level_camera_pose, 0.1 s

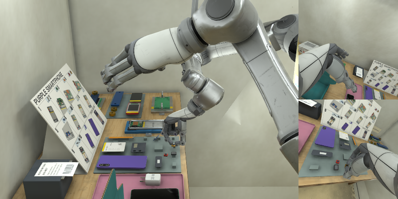R 66 618 1140, -9 99 -9, -87 -3 49, 0, tips 18 40 123, 19 62 124, 7 48 72, -11 44 64. L -38 212 720, -33 62 71, 89 -5 46, 104, tips 9 10 133, 25 -112 135, 7 -113 135, -11 -113 131. Base. Camera 653, -1 36 93, 100 4 0
R516654535491599491413497549000t500500500i500500500m500500500r500500500 L490553430467562571589495546104t500500500i500500500m500500500r500500500 B500500500

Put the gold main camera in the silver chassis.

R513650539492599491411497545000t501504498i501495498 L491553430467562571589495546104
